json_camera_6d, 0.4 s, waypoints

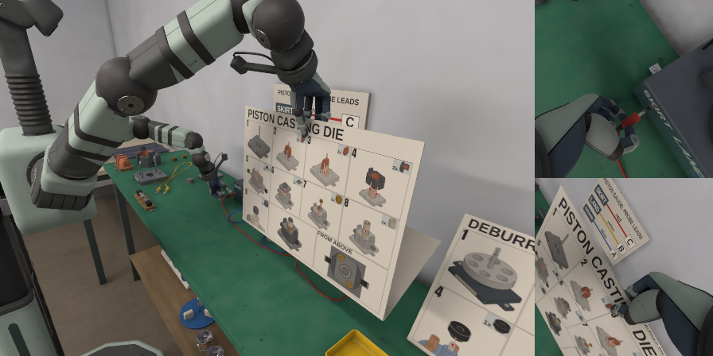R 75 -90 549, 5 91 42, 62 -36 70, 0, tips 13 32 104, 18 42 106, 3 39 103, -11 36 101. L -153 82 1202, 75 66 -4, 39 -49 -78, 3, tips 17 -27 90, 16 -48 91, 5 -38 53, -8 -37 46. Base. Camera 570, 0 -93 -38
{"right": {"position": [0.075, -0.090, 0.549], "rotation": [-0.786, -0.221, 0.577, 0.616, -0.359, 0.701], "gripper": 0.000, "thumb": [0.013, 0.032, 0.104], "index": [0.018, 0.042, 0.106], "middle": [0.003, 0.039, 0.103], "ring": [-0.011, 0.036, 0.101]}, "left": {"position": [-0.153, 0.082, 1.202], "rotation": [0.532, -0.575, 0.621, 0.385, -0.489, -0.783], "gripper": 0.003, "thumb": [0.017, -0.027, 0.090], "index": [0.016, -0.048, 0.091], "middle": [0.005, -0.038, 0.053], "ring": [-0.008, -0.037, 0.046]}, "base": [0.000, 0.000, 0.000]}

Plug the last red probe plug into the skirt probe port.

{"right": {"position": [0.074, -0.091, 0.548], "rotation": [-0.786, -0.219, 0.578, 0.616, -0.360, 0.701], "gripper": 0.000, "thumb": [0.015, 0.072, 0.077], "index": [0.014, 0.019, 0.093], "middle": [0.004, 0.027, 0.094], "ring": [-0.009, 0.031, 0.098]}, "left": {"position": [-0.153, 0.082, 1.202], "rotation": [0.524, -0.578, 0.626, 0.388, -0.492, -0.779], "gripper": 0.000, "thumb": [0.017, -0.036, 0.087], "index": [0.016, -0.041, 0.087], "middle": [0.005, -0.038, 0.052], "ring": [-0.008, -0.037, 0.046]}, "base": [0.000, 0.001, 0.000]}
